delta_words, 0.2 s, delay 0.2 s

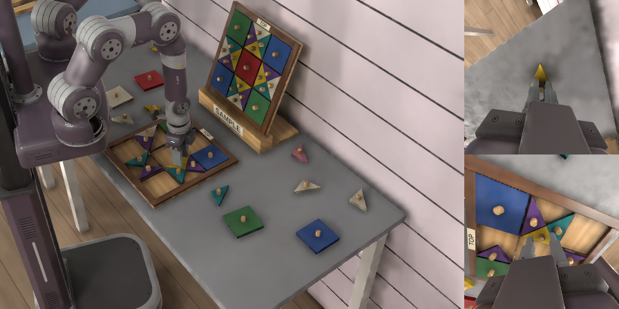R -146 1337 1375, 0 100 0, -36 0 -93, 32. L -281 1345 2024, 0 100 0, 100 0 -4, 13. Base. Camera 1389, 1 69 72, 100 -1 0

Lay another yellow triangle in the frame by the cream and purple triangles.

R right 21 up 27 near 25 ccw 4 L right 5 up 33 near 62 cw 9 close 13 B500500500
